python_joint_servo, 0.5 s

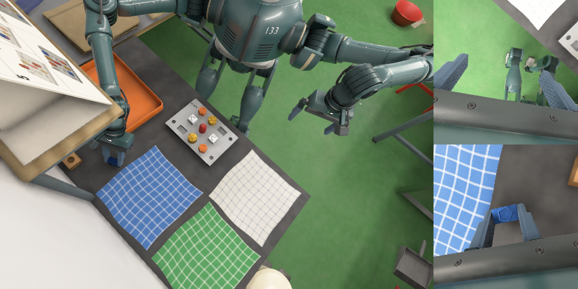R joints 101 44 -115 82 -99 49 41, 636 -275 30, 50 3 -86, 6 -100 0, 35. L joints 150 58 -123 114 -56 97 -131, 356 270 237, 0 0 -100, 0 -100 0, 110. Torso joints 255. Base. Camera 769 12 800, -39 2 -92, -33 93 16
right.servo_j([1.770, 0.766, -2.014, 1.434, -1.736, 0.863, 0.724])
right.gripper.move(0.035)
left.servo_j([2.610, 1.014, -2.150, 1.992, -0.980, 1.690, -2.284])
left.gripper.move(0.110)
torso.move(0.255)
base.move(0.000, 0.000, 0.000)

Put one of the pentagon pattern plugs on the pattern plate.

right.servo_j([1.819, 0.777, -1.990, 1.459, -1.709, 0.923, 0.712])
right.gripper.move(0.000)
